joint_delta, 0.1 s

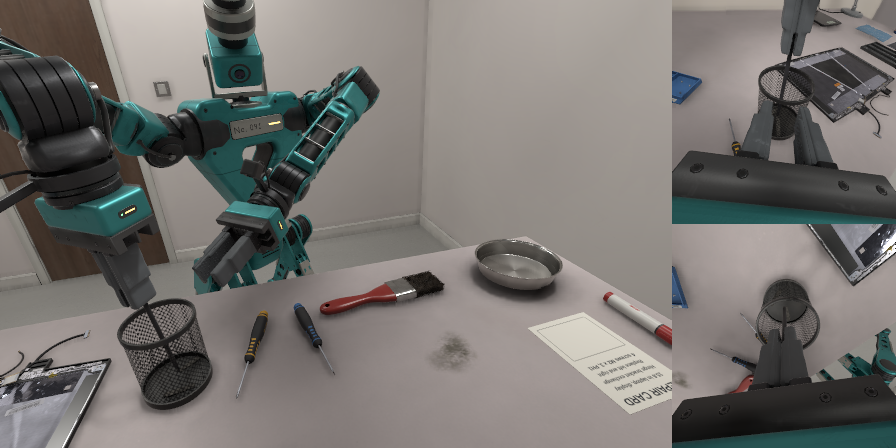R joints -32 127 21 82 -52 81 75, 452 -435 157, -3 8 -100, -94 -34 0, 5. L joints 106 -18 -120 75 -30 -10 -31, 426 -334 123, 22 -91 -34, -97 -24 0, 27. Torso joints 140. Camera 846 -504 369, -64 65 -41, 73 68 -7

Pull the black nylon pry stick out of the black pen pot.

R507503501504503505505495
